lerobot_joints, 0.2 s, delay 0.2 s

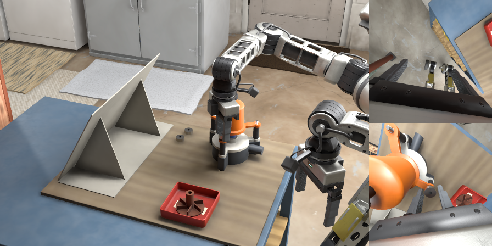R joints 111 48 -102 95 -76 92 -136, 465 -237 142, 0 0 -100, -4 100 0, 36. L joints 128 44 -108 96 117 -97 49, 434 213 233, 0 0 -100, 0 -100 0, 110. Torso joints 349. Base. Camera 949 947 963, -25 -81 -52, -95 30 -1
{"right_j1.pos": 110.7, "right_j2.pos": 48.0, "right_j3.pos": -102.2, "right_j4.pos": 95.3, "right_j5.pos": -76.2, "right_j6.pos": 92.3, "right_j7.pos": -136.4, "right_grip.pos": 33, "left_j1.pos": 128.1, "left_j2.pos": 44.0, "left_j3.pos": -108.2, "left_j4.pos": 95.6, "left_j5.pos": 117.4, "left_j6.pos": -96.8, "left_j7.pos": 48.9, "left_grip.pos": 100, "t1.pos": 349.2, "forward.pos": 0.0, "left.pos": 0.0, "turn_left.pos": 0.0}

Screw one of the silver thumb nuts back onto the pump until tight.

{"right_j1.pos": 110.7, "right_j2.pos": 48.1, "right_j3.pos": -102.0, "right_j4.pos": 95.3, "right_j5.pos": -76.1, "right_j6.pos": 92.3, "right_j7.pos": -138.8, "right_grip.pos": 33, "left_j1.pos": 128.2, "left_j2.pos": 44.0, "left_j3.pos": -108.2, "left_j4.pos": 95.5, "left_j5.pos": 117.5, "left_j6.pos": -96.8, "left_j7.pos": 48.8, "left_grip.pos": 100, "t1.pos": 349.2, "forward.pos": 0.1, "left.pos": 0.0, "turn_left.pos": 0.0}
